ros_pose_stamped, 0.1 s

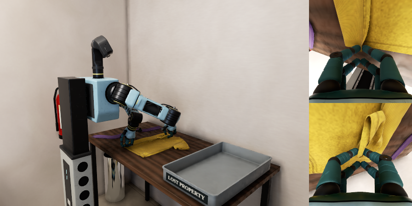R 565 -68 40, 28 42 -86, -13 91 40, 3, tips 19 -11 130, 19 8 131, -19 7 131, -19 -7 131. L 214 -11 33, -13 42 -90, -6 -91 -42, 2, tips 19 11 130, 19 -7 131, -19 -8 130, -19 8 130. Base. Camera -483 -1154 562, 63 75 -18, 77 -64 0
right_pose: {position: {x: 0.5652, y: -0.0675, z: 0.0401}, orientation: {x: -0.035, y: 0.964, z: 0.213, w: 0.155}}
right_gripper: {position: 0.0031}
right_thumb: {thumb_x: 0.0187, thumb_y: -0.0112, thumb_z: 0.1302}
right_index: {index_x: 0.0186, index_y: 0.0082, index_z: 0.1306}
right_middle: {middle_x: -0.0186, middle_y: 0.0074, middle_z: 0.1307}
right_ring: {ring_x: -0.0186, ring_y: -0.0075, ring_z: 0.1307}
left_pose: {position: {x: 0.2138, y: -0.0111, z: 0.0328}, orientation: {x: -0.974, y: 0.014, z: 0.070, w: 0.217}}
left_gripper: {position: 0.0018}
left_thumb: {thumb_x: 0.0185, thumb_y: 0.0108, thumb_z: 0.1298}
left_index: {index_x: 0.0186, index_y: -0.0072, index_z: 0.1307}
left_middle: {middle_x: -0.0186, middle_y: -0.0077, middle_z: 0.1300}
left_ring: {ring_x: -0.0186, ring_y: 0.0076, ring_z: 0.1302}
base: {forward: 0.0000, left: 0.0000, turn_left: 0.000}

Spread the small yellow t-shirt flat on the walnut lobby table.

right_pose: {position: {x: 0.5651, y: -0.0692, z: 0.0413}, orientation: {x: -0.035, y: 0.964, z: 0.213, w: 0.155}}
right_gripper: {position: 0.0254}
right_thumb: {thumb_x: 0.0187, thumb_y: -0.0212, thumb_z: 0.1312}
right_index: {index_x: 0.0186, index_y: 0.0222, index_z: 0.1306}
right_middle: {middle_x: -0.0186, middle_y: 0.0186, middle_z: 0.1306}
right_ring: {ring_x: -0.0186, ring_y: -0.0187, ring_z: 0.1305}
left_pose: {position: {x: 0.2135, y: -0.0128, z: 0.0335}, orientation: {x: -0.974, y: 0.014, z: 0.070, w: 0.217}}
left_gripper: {position: 0.0245}
left_thumb: {thumb_x: 0.0185, thumb_y: 0.0208, thumb_z: 0.1308}
left_index: {index_x: 0.0186, index_y: -0.0212, index_z: 0.1306}
left_middle: {middle_x: -0.0186, middle_y: -0.0187, middle_z: 0.1309}
left_ring: {ring_x: -0.0186, ring_y: 0.0179, ring_z: 0.1314}
